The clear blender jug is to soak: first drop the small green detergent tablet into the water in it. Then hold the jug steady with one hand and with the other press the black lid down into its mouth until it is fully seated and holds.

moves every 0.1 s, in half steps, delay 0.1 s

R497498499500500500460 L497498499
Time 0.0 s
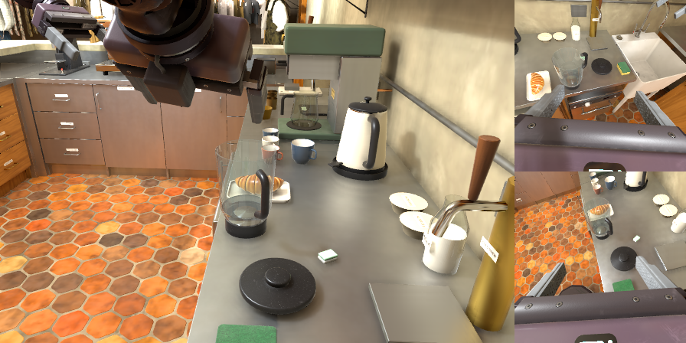C525 R487529352506565576598512482110e426513256 L421528446574556462459492409110e308530480

R502506506500502500460
R509520514500506500460
R520538527497512499460
R531554540497516499472
R538566548497520499500
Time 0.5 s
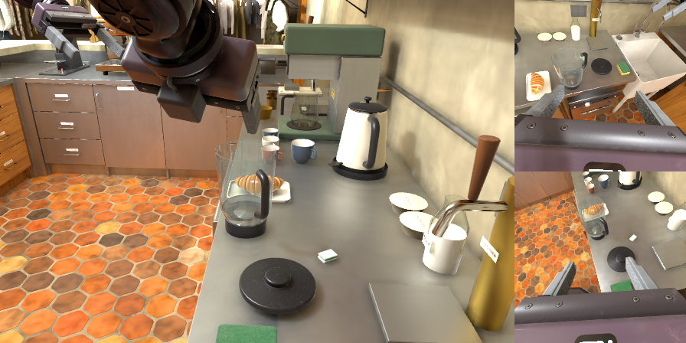C525 R492537358512566574596511474065e430513256 L421528446574556462459492409110e309530480

R541572552497524497500
R541574553497524497500
R541574553497524499500
R541576553497524499500
R541574553497524497500
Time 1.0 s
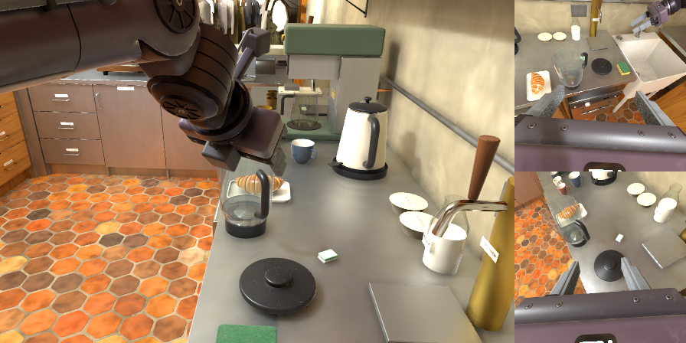C525 R504558373528568567588509454065e445512262 L421528446574556462459492409110e309530480

R541574553497524497500
R541574553497524497500
R543576553497524497500
R543576553497524497500
R541574553497524499500
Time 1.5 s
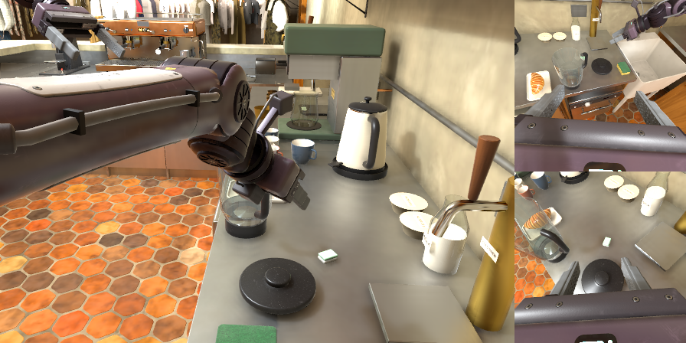C525 R516579388543570557576506435065e466517276 L421528446574556462459492409110e309530480

R541574553497524499500
R541574552497524497500e558534584
R541574552497524497500e551536588
R541572553497524497500
R539576552497524497500
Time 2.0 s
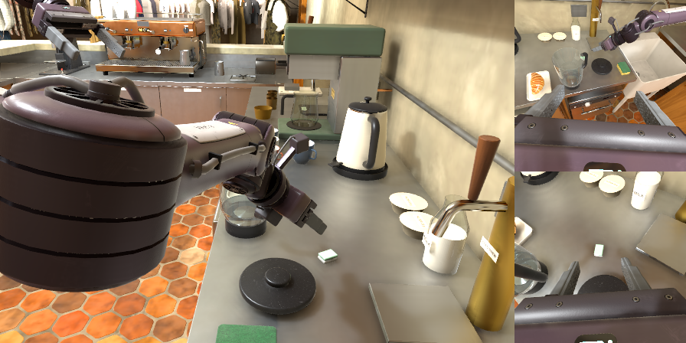C525 R528600403556571544560503420065e480527299 L421528446574556462459492409110e308530480

R538570550497522497500
R537566547497520499500
R529554536497518499500
R519536525499512498500
R511518513499506498500
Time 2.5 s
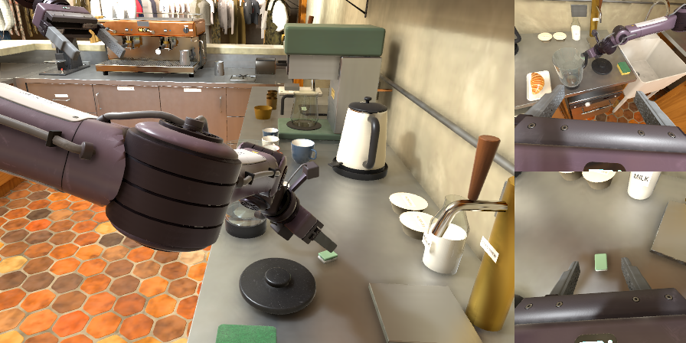C525 R537616415563571532545500411065e484537319 L421528446574556462459492409110e308530480

hold
L497500497
hold
R499500498
hold
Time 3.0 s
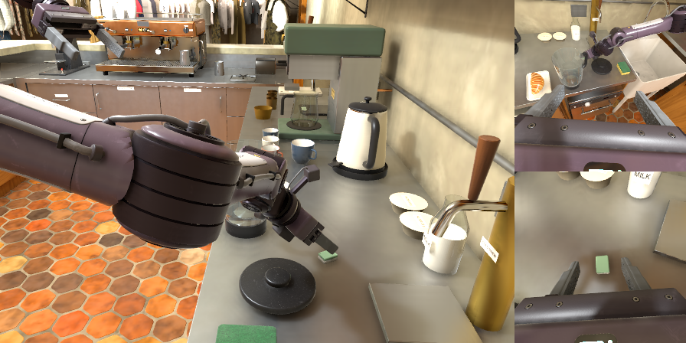C525 R538617415564570532545500410065e484538320 L421528446574556462459492409110e308530480

R500502500
R507512502
R512524504
R515532506
R517532507
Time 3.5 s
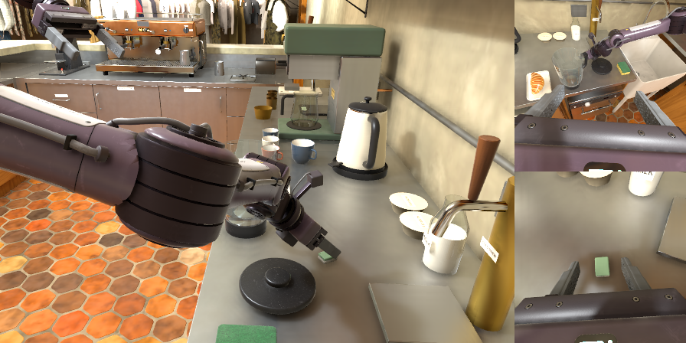C525 R541622416563571531545500410065e484540324 L421528446574556462459492409110e308530480

R516528505
R514522504
R505512502
hold
R497498497
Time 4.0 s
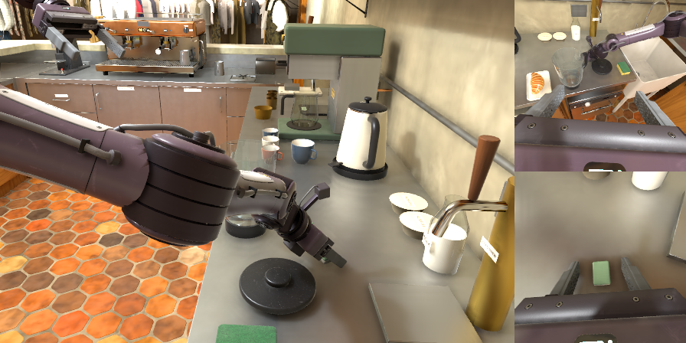C525 R544627418564571531545500411065e483542327 L421528446574556462459492409110e308530480

hold
hold
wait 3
R497496497500500500460
R497496497500500500460
R499498498500500500460
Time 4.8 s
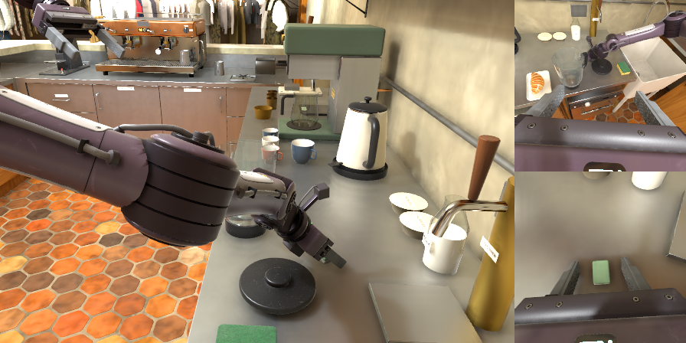C525 R543627417563571532545500411065e483542327 L421528446574556462459492409110e308530480

hold
R499498498500500500460
R497498499500500500460
R497498499500500500470
hold
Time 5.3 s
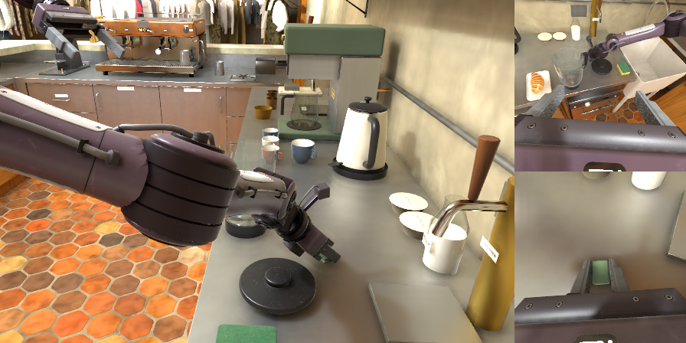C525 R543627417563571531545500411026e483542327 L421528446574556462459492409110e308530480

hold
hold
R499494498
R499478498
R499456498502498499500
R501428497502492499500
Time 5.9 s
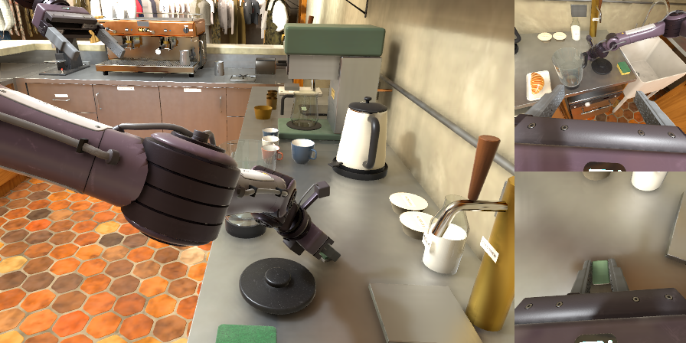C525 R543624417563571532545500411025e484540325 L421528446574556462459492409110e308530480

R501408497500488500500
R504398499500486500500e509456476
R503392501502484499500e507454477
R496390506502484499500
R487394511500486500500
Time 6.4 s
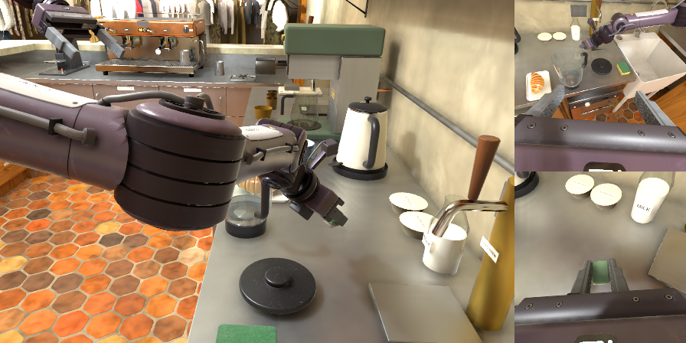C525 R544598417559570540556500417025e485529316 L421528446574556462459492409110e308530480

R471400520500486500500
R457406529500484500500
R440420542500484500500
R428434548502486499500
R419448553501486497500
